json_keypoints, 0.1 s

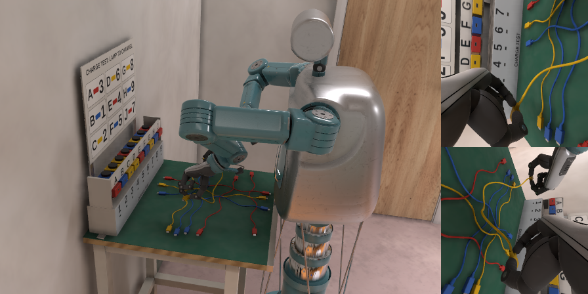R 412 -136 95, 54 -19 -82, 35 94 2, 4, tips 18 33 106, 18 59 108, 6 45 62. L 425 127 91, 24 52 -82, -90 43 1, 4, tips 17 -33 106, 18 -59 107, 7 -45 62. Base. Camera 155 1277 847, 13 -89 -43, -98 -17 5
{"right": {"points": [347.3, -113.8, 193.8, 407.6, -147.6, 94.9, 416.0, -125.3, 95.3], "thumb": [17.9, 33.2, 106.4], "index": [18.2, 59.1, 107.6], "middle": [6.3, 45.2, 62.2]}, "left": {"points": [395.9, 64.6, 188.7, 414.0, 132.5, 90.7, 435.7, 122.3, 90.5], "thumb": [17.5, -33.4, 106.2], "index": [18.2, -59.4, 107.4], "middle": [6.5, -45.4, 62.2]}, "base": [0.0, 0.0, 0.000]}

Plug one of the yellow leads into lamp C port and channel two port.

{"right": {"points": [345.5, -97.3, 208.3, 407.8, -126.4, 109.5, 413.9, -107.4, 109.8], "thumb": [18.2, 40.3, 102.8], "index": [19.3, 52.0, 103.6], "middle": [6.3, 44.5, 63.0]}, "left": {"points": [389.3, 73.2, 188.7, 415.0, 138.1, 90.6, 432.3, 128.1, 90.5], "thumb": [18.2, -40.2, 103.0], "index": [19.1, -53.5, 104.6]}}
